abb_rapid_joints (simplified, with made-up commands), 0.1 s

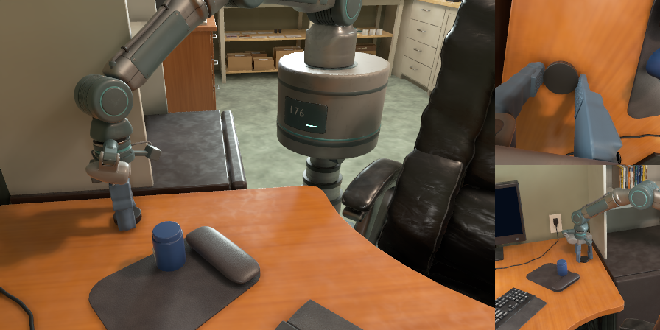R joints 3 74 48 4 55 29, 783 -32 12, 5 7 -100, 57 82 9, 54. Torso joints 177. Camera 1096 528 468, -68 -55 -48, -63 78 -1
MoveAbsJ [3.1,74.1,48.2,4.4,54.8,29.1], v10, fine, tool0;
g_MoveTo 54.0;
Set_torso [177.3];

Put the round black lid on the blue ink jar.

MoveAbsJ [3.0,73.8,48.6,4.3,54.5,28.8], v20, fine, tool0;
g_MoveTo 44.3;
